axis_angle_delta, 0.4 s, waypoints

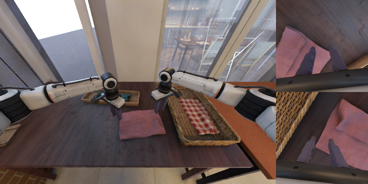R 543 -140 55, 0 0 -100, -47 88 1, 40. L 496 129 52, -1 0 -100, 60 80 -1, 40. Base. Head 0 40. Camera 155 0 533, 77 0 -64, 0 -100 0

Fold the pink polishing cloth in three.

right position: 3.2 1.2 0.9; rotation: 0.00 -0.01 1.00 24.8
left position: 4.3 -0.6 1.0; rotation: 0.17 -0.98 0.03 0.2
base: 0.0 0.0 0.0
head: 0.0 -0.1
